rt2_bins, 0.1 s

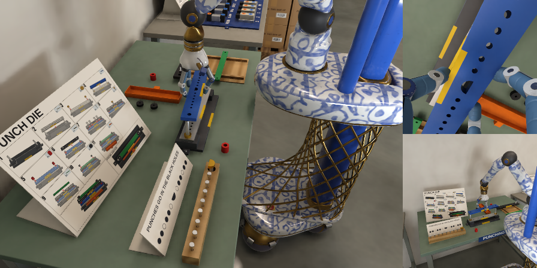R 425 204 956, 0 -1 -100, 100 0 0, 57, tips 0 -35 148, 32 21 148, -27 25 148. Base. Camera 227 1063 1530, 15 -73 -66, -98 -20 0

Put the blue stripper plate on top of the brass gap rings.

0 128 129 127 128 128 128 179 128 128 128 128 128 128 128 128 128 128 128 128
